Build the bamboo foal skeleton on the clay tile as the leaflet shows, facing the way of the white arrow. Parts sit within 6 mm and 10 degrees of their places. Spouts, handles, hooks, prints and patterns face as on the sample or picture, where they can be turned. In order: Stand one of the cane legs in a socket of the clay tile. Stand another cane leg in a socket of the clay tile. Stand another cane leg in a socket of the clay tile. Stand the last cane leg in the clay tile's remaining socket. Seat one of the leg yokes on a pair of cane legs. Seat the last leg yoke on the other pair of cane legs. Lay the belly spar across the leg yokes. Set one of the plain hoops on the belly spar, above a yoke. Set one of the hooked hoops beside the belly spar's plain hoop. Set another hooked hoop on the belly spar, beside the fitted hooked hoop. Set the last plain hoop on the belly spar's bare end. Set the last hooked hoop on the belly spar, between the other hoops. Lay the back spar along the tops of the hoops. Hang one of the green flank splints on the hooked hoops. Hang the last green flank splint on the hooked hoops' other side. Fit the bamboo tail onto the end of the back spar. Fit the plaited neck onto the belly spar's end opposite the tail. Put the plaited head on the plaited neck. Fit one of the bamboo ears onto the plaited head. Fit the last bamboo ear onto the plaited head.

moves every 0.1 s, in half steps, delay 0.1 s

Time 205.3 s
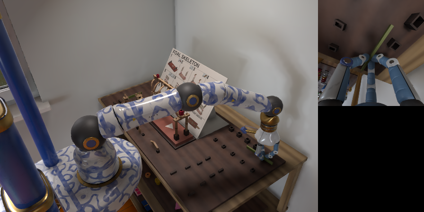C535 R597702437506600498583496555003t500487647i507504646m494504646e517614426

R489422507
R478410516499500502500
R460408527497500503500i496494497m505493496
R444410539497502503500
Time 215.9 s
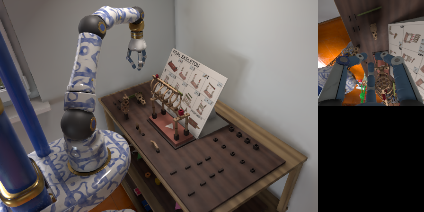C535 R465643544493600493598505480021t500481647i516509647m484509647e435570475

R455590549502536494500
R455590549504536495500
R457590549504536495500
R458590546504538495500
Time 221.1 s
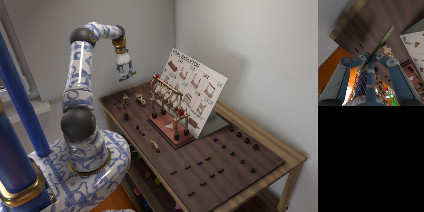C535 R443665562502600501580499440003t500487647i507504646m493504646e421581485

R492408464498460499500
R492420464499462497500
R494444467499462497500
R494468467498462499500
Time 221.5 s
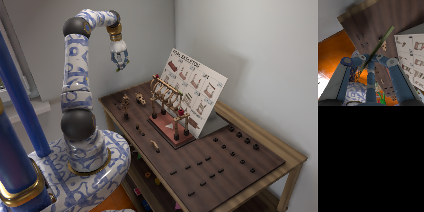C535 R441645555503600502594498465003t500487647i507504646m493504646e421569475

R496486467498460499500
R498494468499460497500
R498500468499462497500
R498500468499462497500
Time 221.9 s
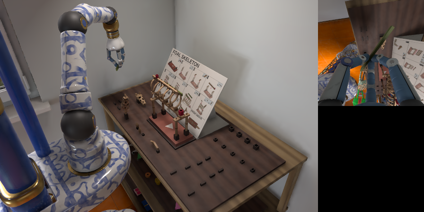C535 R440641549503600502599497490003t500487647i507504646m493504646e421563468

R499500470499462497500
R499500470499460497500
R501500471498462499500
R501498471496462499500
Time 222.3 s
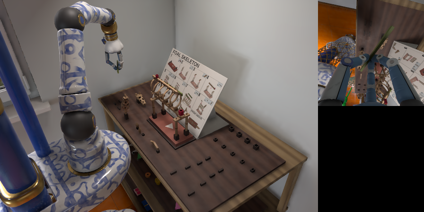C535 R440641542505600503597494522003t500487647i507504646m493504646e422558462

R501498471497462497500
R501500471499462497500
R503500471499462497500
R507500473499460497500
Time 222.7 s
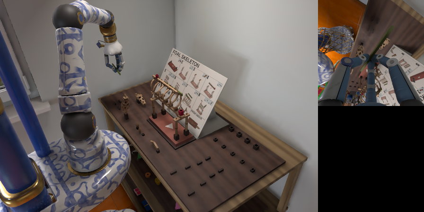C535 R440641536506600503587494548003t500487647i507504646m493504646e423555456

R507500473497460497500
R507498473497462497500
R506500475497462497500
R506500475498462499500
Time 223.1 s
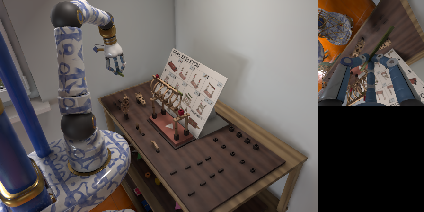C535 R441641530507600503570493571003t500487647i507504646m493504646e424552451

R508500473498462499500t500510496i497493497
R508498475497462497500
R510498476497460497500
R510500476497460497500
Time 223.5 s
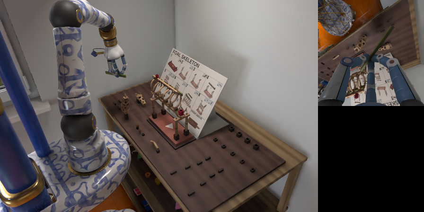C535 R442641525508600504547493588003t500487647i507504646m493504646e426550446

R512500474497462497500
R511500478497464497500
R506500487498478499500
R504500495498492499500
